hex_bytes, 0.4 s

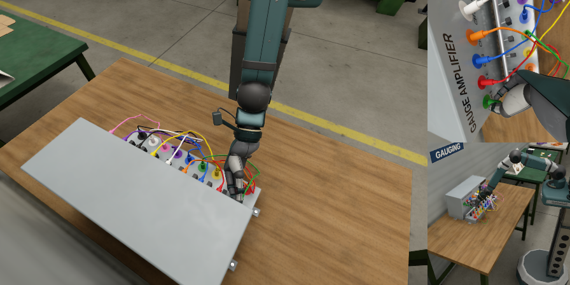R 49 463 152, 3 17 -99, -24 96 16, 2, tips 15 35 125, 16 60 126, 7 43 69. Camera 1447, -1 83 55, 100 1 0

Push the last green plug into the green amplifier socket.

7D37FF7EE88D87386FF2E80080080080480E8017FD80D812
